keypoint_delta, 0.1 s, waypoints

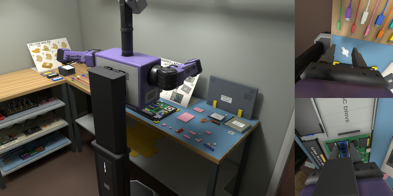R 42 801 1516, 0 100 0, 69 0 73, 37. L -250 758 1643, -1 100 0, 70 1 72, 52. Base. Camera 840, 0 45 89, 100 -1 0

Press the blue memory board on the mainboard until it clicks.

R501497500499499499500499499 L500500500502500498501500499 B500500501
